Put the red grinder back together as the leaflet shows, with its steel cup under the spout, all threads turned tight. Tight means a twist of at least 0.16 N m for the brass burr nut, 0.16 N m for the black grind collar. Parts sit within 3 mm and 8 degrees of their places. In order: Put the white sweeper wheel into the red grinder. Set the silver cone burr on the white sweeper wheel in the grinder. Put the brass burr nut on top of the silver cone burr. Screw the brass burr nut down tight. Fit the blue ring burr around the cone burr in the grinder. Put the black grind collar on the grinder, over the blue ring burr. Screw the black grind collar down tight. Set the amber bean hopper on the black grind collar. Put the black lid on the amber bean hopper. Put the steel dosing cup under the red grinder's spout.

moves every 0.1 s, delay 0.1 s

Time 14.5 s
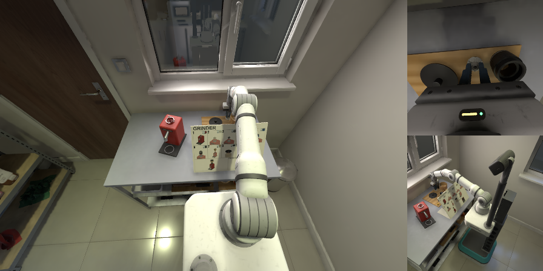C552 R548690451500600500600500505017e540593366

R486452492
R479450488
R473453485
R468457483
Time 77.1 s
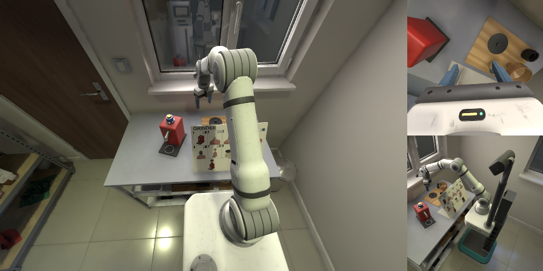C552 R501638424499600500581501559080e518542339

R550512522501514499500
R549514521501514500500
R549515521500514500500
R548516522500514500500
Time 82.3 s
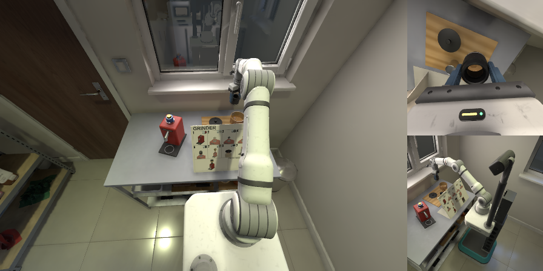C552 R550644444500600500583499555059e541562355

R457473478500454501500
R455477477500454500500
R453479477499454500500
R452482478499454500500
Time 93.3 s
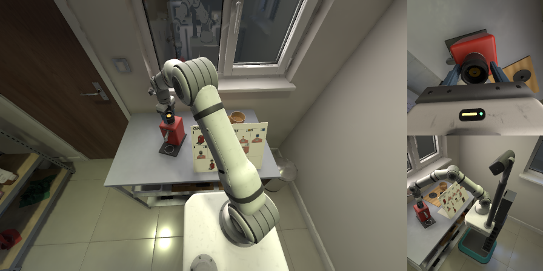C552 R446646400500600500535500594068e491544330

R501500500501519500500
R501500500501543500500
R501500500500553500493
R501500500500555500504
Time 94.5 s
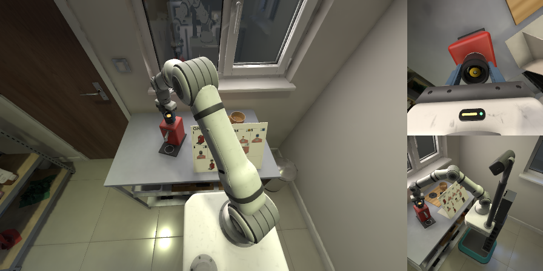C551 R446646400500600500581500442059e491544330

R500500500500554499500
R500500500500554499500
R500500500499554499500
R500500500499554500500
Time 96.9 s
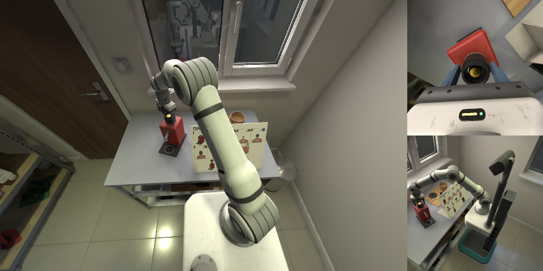C552 R446646400500600500584500445070e491544330

R500499500500446500500
R500500500500447500500
R500500500500447500500
R500500500500446500500
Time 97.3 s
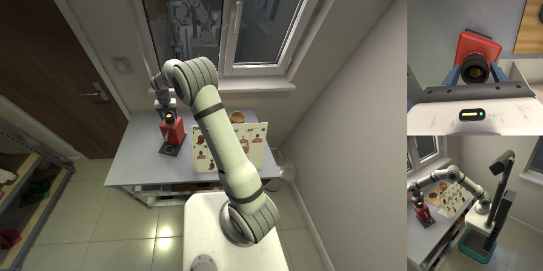C552 R446646400500600501598500522070e491544330

R500499500500446500500
R500500500500446500500
R500500500500450500484
R500500500500468500500
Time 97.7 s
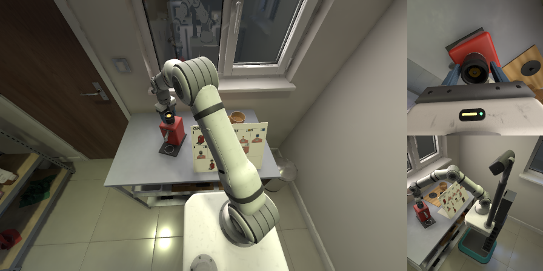C552 R446646400500600500551500586070e491544330

R500499500500491500500
R500499499500519500500
R500500499500541500500
R500500500500551500500
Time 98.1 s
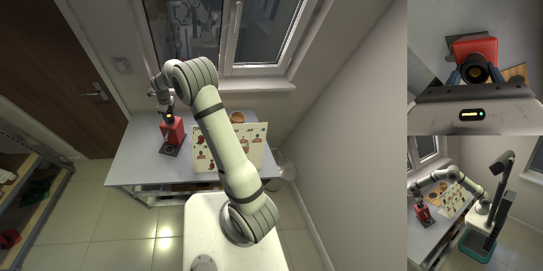C551 R446646400500600500537500593059e491544330

R500500500500553499500
R500500500500554499494
R500500500500554500500
R500500500500553500500
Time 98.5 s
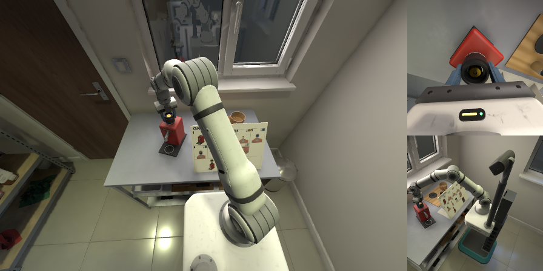C551 R446646400500600500592500540059e491544330

R500500500500553499500
R500500500500553499500
R500500500500553499500
R500500500500553499500
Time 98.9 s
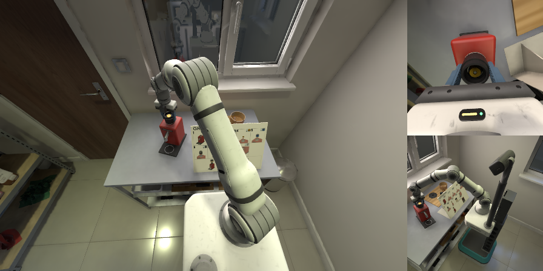C551 R446646400500600500593500462059e491544330

R500500500500553499500
R500500500500553499500
R500500500500552499500
R500500500500543499500
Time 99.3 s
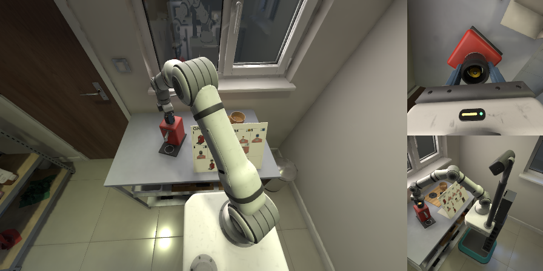C551 R446646400500600500538500407059e491544330

R500500500499532499500
R500500500499521500500
R500500500500513500500
hold
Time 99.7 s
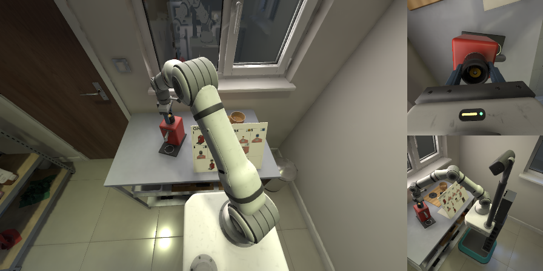C551 R446646400500600500489500401059e491544330

hold
R500500500499501500500
hold
hold
R500500500500501500511
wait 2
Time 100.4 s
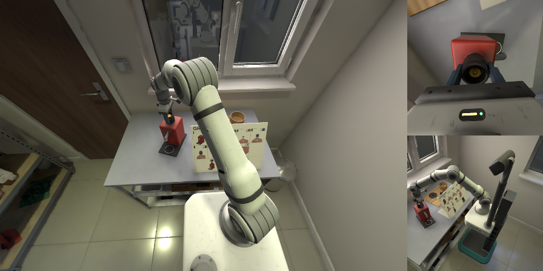C551 R446646400500600500484500401059e491544330

hold
hold
hold
hold
hold
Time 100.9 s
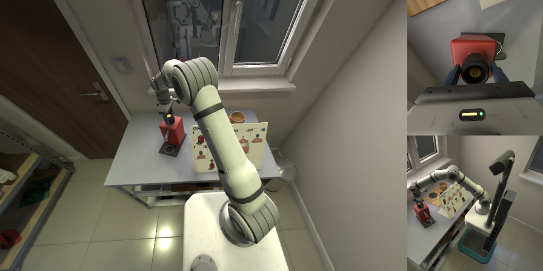C551 R446646400500600500483500401070e491544330

R500488500
R501477500
R502471500
R505473501
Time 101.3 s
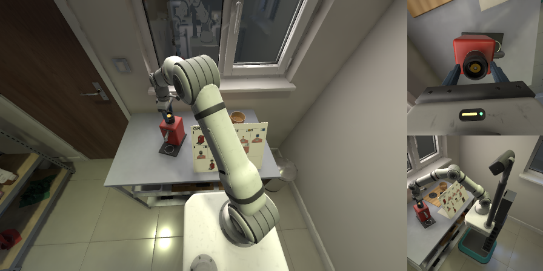C551 R446640400500600500483500401070e492543329

R518478504499499500500
R533484508499496500540
R545490510500489500500
R551494511500482500500
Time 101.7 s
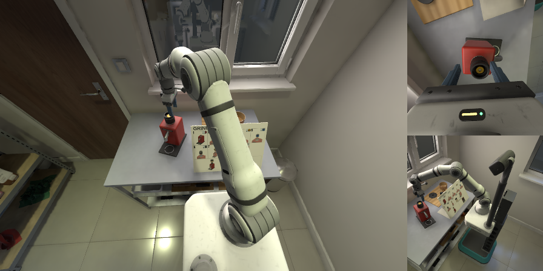C552 R456631403500600500488500401070e497538327

R553498512500477500500
R553500513500474500500
R553502512500472499500
R553503512500472499500
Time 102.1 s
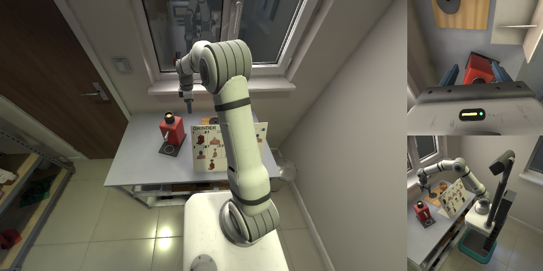C552 R479631408500600500523500403084e508534327

R552505512500472500500
R552506512500472500500
R552507512500472500500
R552508512500472500500
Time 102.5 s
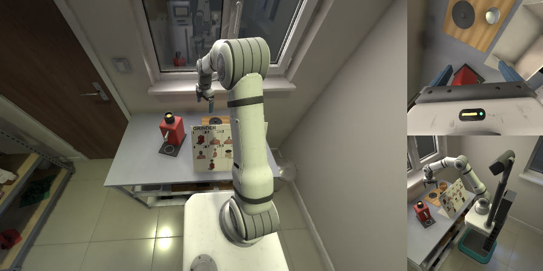C552 R502633413500600500561500421110e518534329

R552509513500472500500
R552510513500472499500
R552512512501473499500
R551514511501473500500
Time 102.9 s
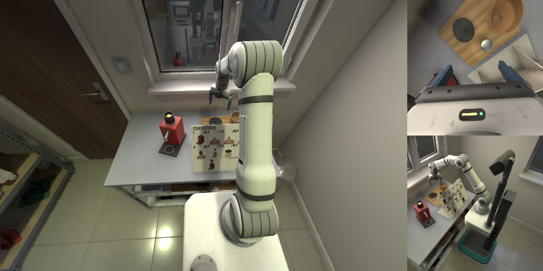C552 R525637418500600500588500453110e528536334

R550516512500473500500
R549520512500474500500
R546525511500480500500
R542528509500487499500
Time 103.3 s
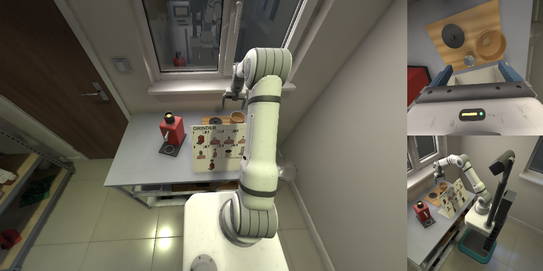C552 R547645423499600500599501489110e538542340

R530532507500493499500
R517533505
R507526502
R502518500
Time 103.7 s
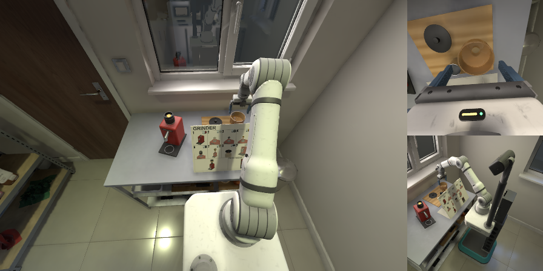C552 R558659426500600500600500499110e545550346

R500510499
R499504500
R500501500
hold
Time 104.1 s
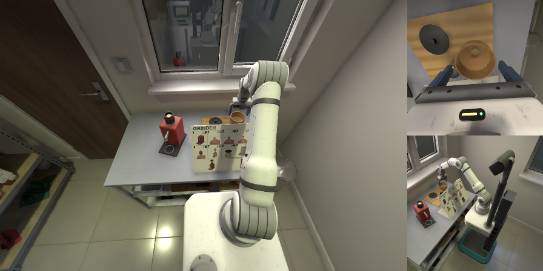C552 R558663426500600500600500498110e545553348

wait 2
R500501500
R500504499
R500509499
R500513500
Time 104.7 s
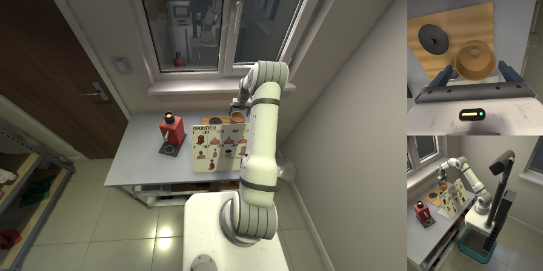C552 R558664426500600500600500498110e545553349

R500515501
R500514500
R500509500
R500505500
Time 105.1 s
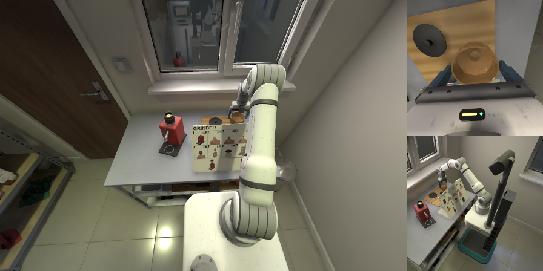C552 R558670426500600500600500498110e545556351

R500503500
hold
hold
R500499499500500500490
hold
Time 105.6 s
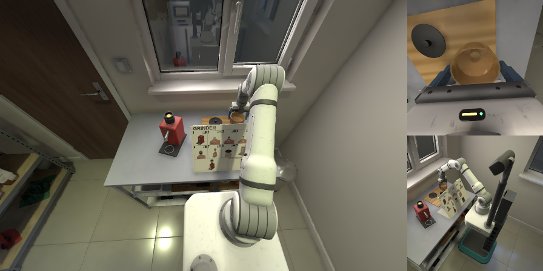C552 R558672426500600500600500498110e546557351

R500500500
hold
hold
hold
R500489500501500500496
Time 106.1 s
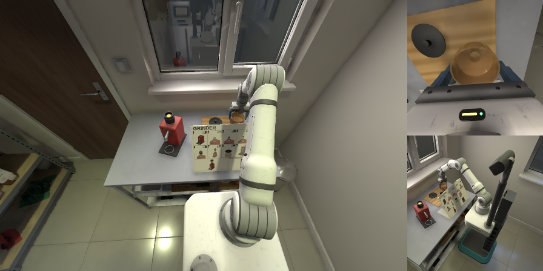C551 R558671426500600500600500498103e546557351

R499476499
R494462498500500500500
R488454496
R480452495
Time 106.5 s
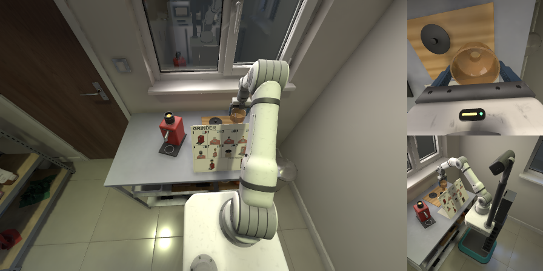C552 R557660425500600500600500498103e544552348

R474454493
R468457492
R465461492
R462464491
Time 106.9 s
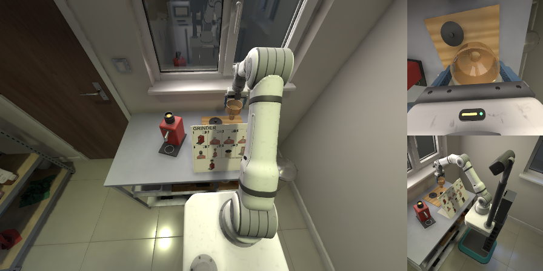C552 R545640422500600500600500498103e538541339

R460467490
R458469489
R456471489
R455473489
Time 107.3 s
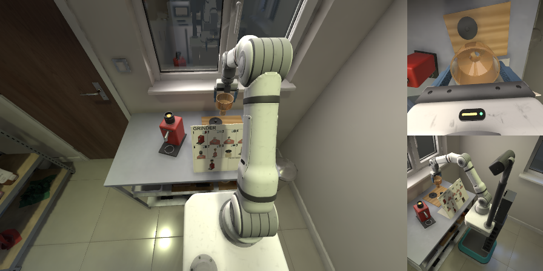C552 R527626418500600500600500498103e531534332

R454475490
R454477489
R453478489
R453479489
